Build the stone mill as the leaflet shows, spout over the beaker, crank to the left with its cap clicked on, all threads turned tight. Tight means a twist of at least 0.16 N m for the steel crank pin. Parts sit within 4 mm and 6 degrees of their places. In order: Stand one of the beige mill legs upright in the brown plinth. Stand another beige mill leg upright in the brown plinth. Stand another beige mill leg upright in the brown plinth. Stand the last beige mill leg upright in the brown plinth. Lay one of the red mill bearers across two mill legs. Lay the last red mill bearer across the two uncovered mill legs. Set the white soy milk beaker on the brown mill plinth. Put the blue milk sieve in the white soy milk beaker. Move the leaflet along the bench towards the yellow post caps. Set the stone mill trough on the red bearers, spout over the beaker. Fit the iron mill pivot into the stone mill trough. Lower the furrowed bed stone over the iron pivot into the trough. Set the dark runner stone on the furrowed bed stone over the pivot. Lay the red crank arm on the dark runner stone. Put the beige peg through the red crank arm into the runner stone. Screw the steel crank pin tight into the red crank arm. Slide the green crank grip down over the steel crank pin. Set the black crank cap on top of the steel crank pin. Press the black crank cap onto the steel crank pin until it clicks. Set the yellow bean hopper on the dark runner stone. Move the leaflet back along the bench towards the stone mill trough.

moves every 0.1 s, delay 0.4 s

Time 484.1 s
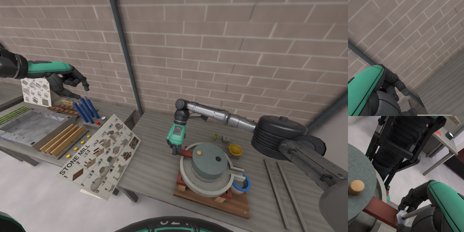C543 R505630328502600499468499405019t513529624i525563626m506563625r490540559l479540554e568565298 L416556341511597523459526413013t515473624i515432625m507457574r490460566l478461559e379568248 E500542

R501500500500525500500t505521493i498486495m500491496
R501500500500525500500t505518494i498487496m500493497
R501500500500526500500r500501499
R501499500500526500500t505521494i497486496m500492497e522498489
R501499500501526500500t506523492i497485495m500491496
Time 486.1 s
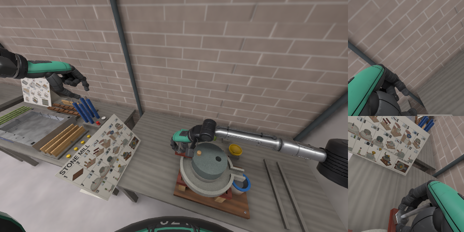C543 R505630328501600499418501558019t514529624i524563626m506563625r490543556l478542551e600567280 L416556341511597523459526413013t515473624i515432625m507457574r490460566l478461559e379568248 E500542

R500499499500525500500t505525491i497484494m499491496
R500499499500524500500
R499500500500524500500
R500500500500524500500i497484494e482511505
R500500500500521499500
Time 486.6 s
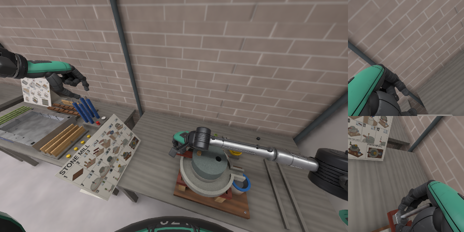C543 R505630328500600499453501588019t514529624i525563626m506563624r490543556l478542551e597574278 L416556341511597523459526413013t515473624i515432625m507457574r490460566l478461559e379568248 E500542

R500499499500514499500
R499499499500509500500t506521493m500494498
R500499500500508500500t505516495i497487496m500496499
R500500500500508500500
R500500500500508500500
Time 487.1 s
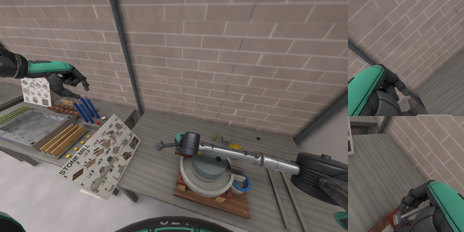C543 R505629328500600500489500599018t514530624i525563626m506562624r490543556l478542551e590580279 L416556341511597523459526413013t515473624i515432625m507457574r490460566l478461559e379568249 E500542

R500500500500510500500
R500499499500516500500
R500499499500516500500
R499500499500509499500
R500500500500503499500
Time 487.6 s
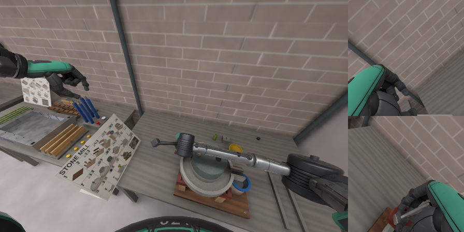C543 R505629328500600500507500600019t515529624i525564626m506562625r490543556l478542551e586582279 L416556341511597523459526413013t515473624i515432625m507457574r490460566l478461559e379568249 E500542

Rt505519494i497485494m500494497
Rt505521493i496483494m500493497
Rt506525491i496482493m500492496
R500499500500503500500t506526490i496482493m500492496
R500499500500506500500
